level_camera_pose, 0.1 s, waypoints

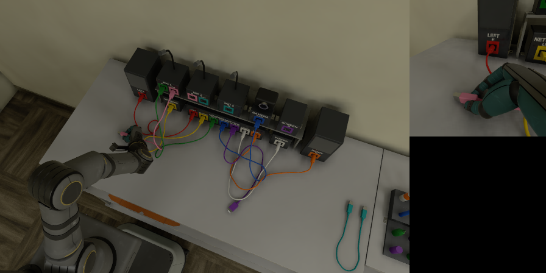R -307 989 471, -66 70 26, 37 0 93, 1, tips 13 29 104, 14 49 105, 6 37 56. Base. Camera 1000, -1 91 42, 100 1 0
R423747368434570526537500593001t500500500i500500500m500500500 B500500500

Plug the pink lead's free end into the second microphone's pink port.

R422745364434570526537500593000t501514495i501488495m500500498
